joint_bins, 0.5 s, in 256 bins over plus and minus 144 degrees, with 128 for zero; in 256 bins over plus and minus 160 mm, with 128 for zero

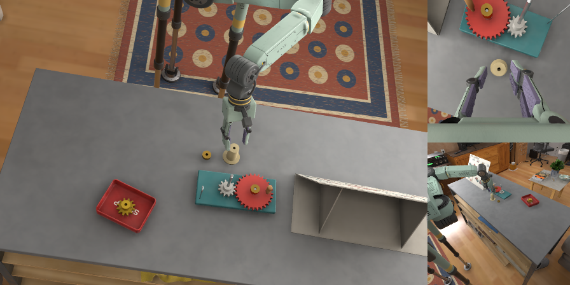R joints -91 106 84 121 91 77 -61, 658 232 99, 30 16 -94, 47 -88 0, 46. Torso joints 618. Base. Camera 1463 173 1461, -50 0 -87, -23 96 13

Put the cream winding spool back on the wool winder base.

128 126 132 129 132 126 126 98 128 128 128 128
